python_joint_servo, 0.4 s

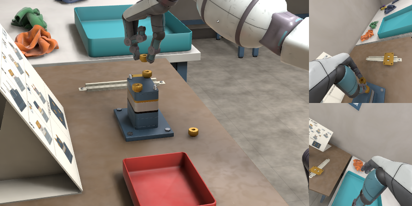R joints 29 106 -4 127 85 -58 42, 545 -429 444, 0 0 -100, 100 0 0, 119, tips 21 -14 152, 30 130 154, 6 130 155. L joints 59 39 -44 108 51 -73 9, 699 104 171, 1 1 -100, -77 63 -1, 9, tips 23 -37 153, 23 -77 155, 9 -56 79. Torso joints 524. Camera 837 1342 585, -12 -91 -40, -99 13 1
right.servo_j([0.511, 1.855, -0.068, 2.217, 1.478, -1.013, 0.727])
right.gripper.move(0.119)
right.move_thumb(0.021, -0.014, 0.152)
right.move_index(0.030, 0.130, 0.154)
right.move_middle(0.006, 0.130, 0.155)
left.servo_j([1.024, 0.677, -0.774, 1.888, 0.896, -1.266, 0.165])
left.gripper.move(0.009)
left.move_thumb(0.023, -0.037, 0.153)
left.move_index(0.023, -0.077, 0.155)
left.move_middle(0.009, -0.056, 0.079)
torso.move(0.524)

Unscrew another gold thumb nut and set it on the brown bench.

right.servo_j([0.505, 1.855, -0.062, 2.217, 1.477, -1.013, 0.728])
left.servo_j([0.984, 0.701, -0.818, 1.959, 1.051, -1.228, -0.080])
left.gripper.move(0.000)
left.move_thumb(0.023, -0.052, 0.149)
left.move_index(0.026, -0.062, 0.150)
left.move_middle(0.009, -0.056, 0.078)
